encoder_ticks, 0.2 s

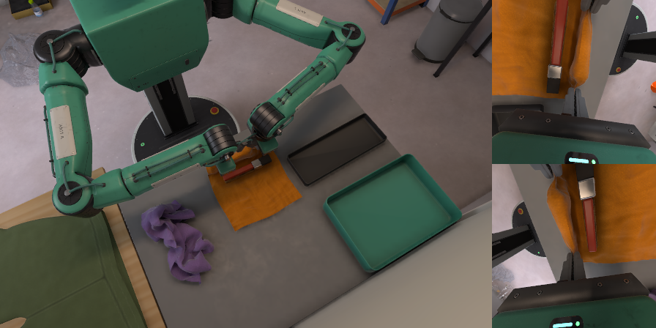R joints 79 17 -84 103 91 -96 -1, 466 16 826, -19 0 -98, 98 -5 -19, 2. L joints 78 41 -82 115 92 -97 -18, 469 155 826, -19 1 -98, -98 4 19, 2. Torso joints 515. Base. Camera 899 -113 1767, -38 19 -91, 49 87 -2
2945,2246,1094,3225,3085,956,2035,2,2936,2519,1110,3359,3092,944,1839,2,515,0,0,2048

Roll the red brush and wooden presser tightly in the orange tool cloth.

2934,2225,1115,3087,3166,917,1930,3,2937,2468,1112,3211,3173,889,1758,3,515,0,0,2048
